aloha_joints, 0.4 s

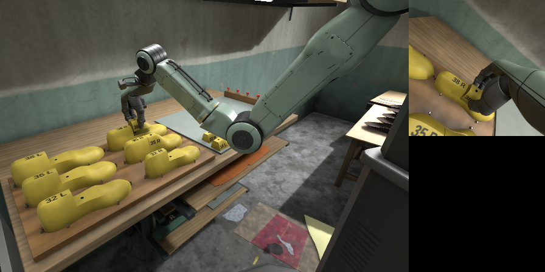R joints -49 26 100 -13 -93 18, 510 456 98, -2 -2 -100, 89 45 -3, 35, tips 20 27 148, 30 80 150, 8 82 150, -13 52 68. Torso joints 662. Base. Camera -256 448 444, 83 -28 -48, -31 -95 2
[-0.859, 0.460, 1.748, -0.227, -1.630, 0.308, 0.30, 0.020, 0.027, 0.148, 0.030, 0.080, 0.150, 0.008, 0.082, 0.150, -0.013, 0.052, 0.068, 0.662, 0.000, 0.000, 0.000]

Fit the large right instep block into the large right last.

[-0.856, 0.449, 1.745, -0.223, -1.609, 0.311, 0.18, 0.021, 0.052, 0.142, 0.030, 0.068, 0.146, 0.007, 0.069, 0.145, -0.013, 0.052, 0.068, 0.662, 0.000, 0.000, 0.000]
